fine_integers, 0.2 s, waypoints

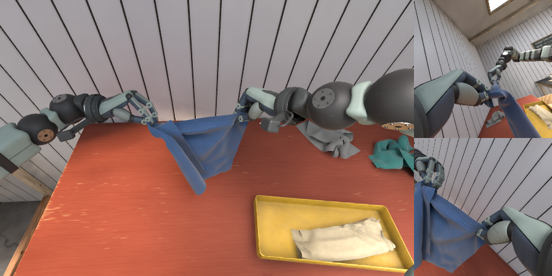R 454 -93 1209, 14 42 -90, 94 24 25, 0, tips 12 38 103, 19 43 106, 3 38 106, -11 38 102. L 456 105 1210, -32 -81 -50, -28 58 -76, 0, tips 10 -37 104, 18 -38 104, 3 -40 105, -10 -38 102. Base. Head -3 50. Camera 131 -4 1531, 64 -3 -77, -5 -100 0
45446,-9261,120941,-17372,-23500,-6506,0,1240,3810,10275,1885,4275,10564,286,3835,10563,-1069,3830,10233,45601,10482,121003,1420,-23973,12654,0,1006,-3718,10358,1796,-3773,10379,273,-4017,10493,-1046,-3771,10235,0,0,0,-511,8724

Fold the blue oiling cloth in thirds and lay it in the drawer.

45524,-9246,120928,-17340,-23453,-6600,0,1900,7183,7900,1448,1831,9152,514,2594,9687,-1068,3823,10233,45668,10454,121017,1473,-23966,12700,0,1913,-7356,7774,1387,-1556,8998,455,-2912,9784,-1044,-3839,10232,-23,13,-1,-520,8724
